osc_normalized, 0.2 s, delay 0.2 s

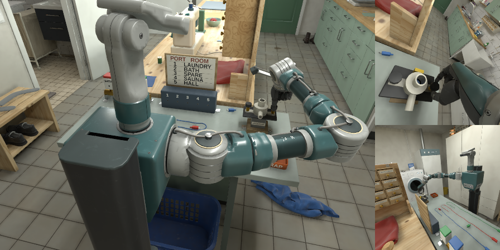R 593 -373 1008, 0 0 -100, 95 -30 0, 14, tips 12 26 124, 17 67 125, 7 43 66, -10 40 59, -22 41 53. Base. Camera -380 -223 1558, 80 18 -58, 22 -97 0

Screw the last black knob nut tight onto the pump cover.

[0.002, 0.001, 0.005, 0.000, -0.002, 0.527, 0.73, 0.009, -0.001, 0.001, -0.007, 0.002, 0.001, 0.000, 0.000, 0.029, 0.000, 0.000, 0.022, -0.001, -0.003, 0.018, 0.000, 0.000, 0.000]
